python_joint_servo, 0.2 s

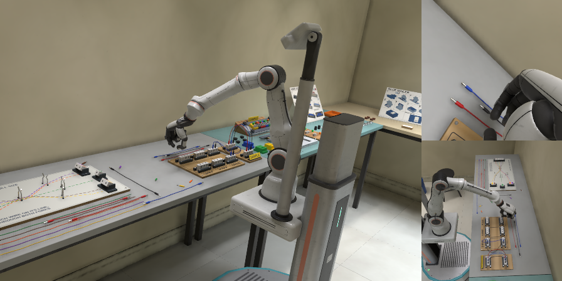R joints -9 13 112 -38 26 26, 659 62 68, -2 -14 -99, 100 0 -2, 6, tips 24 47 155, 25 87 157, 9 62 105, -14 57 94, -30 55 85. Torso joints 414. Base. Camera -763 1511 785, 61 -73 -31, -74 -66 12
arm.servo_j([-0.158, 0.230, 1.960, -0.664, 0.456, 0.445])
arm.gripper.move(0.006)
arm.move_thumb(0.024, 0.047, 0.155)
arm.move_index(0.025, 0.087, 0.157)
arm.move_middle(0.009, 0.062, 0.105)
arm.move_ring(-0.014, 0.057, 0.094)
arm.move_little(-0.030, 0.055, 0.085)
torso.move(0.414)
base.move(0.000, 0.000, 0.000)

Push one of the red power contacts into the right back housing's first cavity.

arm.servo_j([-0.118, 0.279, 1.912, -0.295, 0.379, 0.168])
arm.move_index(0.025, 0.086, 0.156)
arm.move_middle(0.009, 0.062, 0.106)
